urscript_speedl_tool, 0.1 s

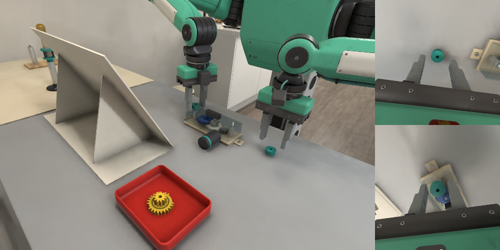R 33 290 618, 0 100 0, 87 0 49, 37. L 224 305 458, 0 100 0, -73 -1 69, 45. Base. Camera 354, 1 51 86, 100 -3 0

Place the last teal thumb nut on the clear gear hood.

speedl(in_tool([-0.001, -0.003, 0.009, 0.01, 0.00, -2.08]), a=5) # right
rq_move(169) # right
speedl(in_tool([0.000, 0.000, 0.000, 0.00, 0.00, 0.00]), a=5) # left
rq_move(151) # left
set_base([0.000, 0.000, 0.00])
